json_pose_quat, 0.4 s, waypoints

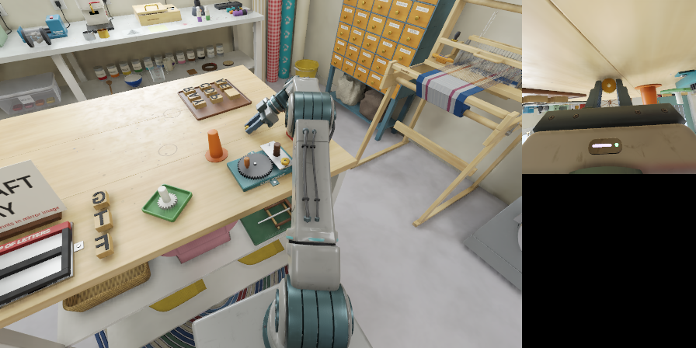R 703 -127 17, 18 74 -65, -97 24 0, 25. Base. Head -23 47. Camera -18 119 568, 63 -26 -73, -38 -92 0
{"arm": {"position": [0.703, -0.127, 0.017], "rotation": [0.329, -0.560, 0.715, 0.259], "gripper": 0.025}, "base": [0.000, 0.000, 0.000], "head": [-0.394, 0.826]}

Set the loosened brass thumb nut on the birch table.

{"arm": {"position": [0.703, -0.126, 0.027], "rotation": [0.256, -0.582, 0.745, 0.202], "gripper": 0.000}, "head": [-0.393, 0.824]}
